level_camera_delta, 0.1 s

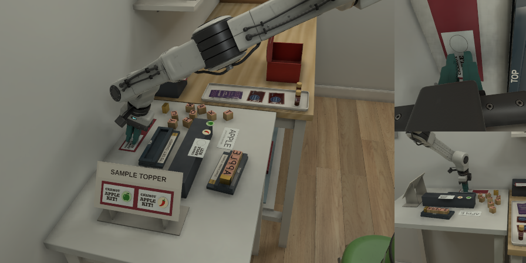R -250 683 895, -31 94 9, 91 33 -27, 12. Base. Camera 700, -3 60 80, 100 6 0

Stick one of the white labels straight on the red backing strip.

R500490500500500500512 B500500500
